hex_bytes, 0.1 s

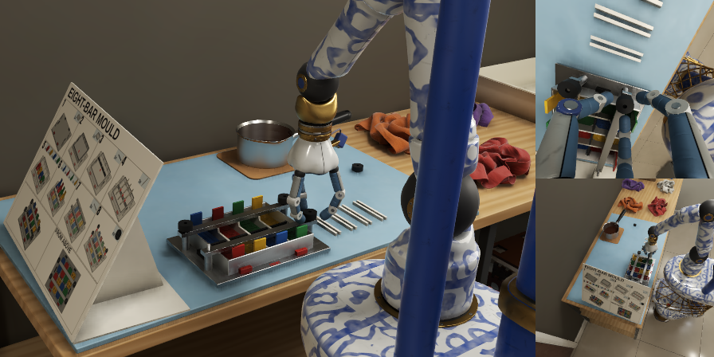R 101 624 1237, 0 100 0, 38 0 -92, 38, tips 0 -27 147, 24 13 147, -23 13 146. Base. Camera 701, 2 41 91, 100 -4 0

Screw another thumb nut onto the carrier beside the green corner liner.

800800800800800800BAB800800800800800800800800800800800800
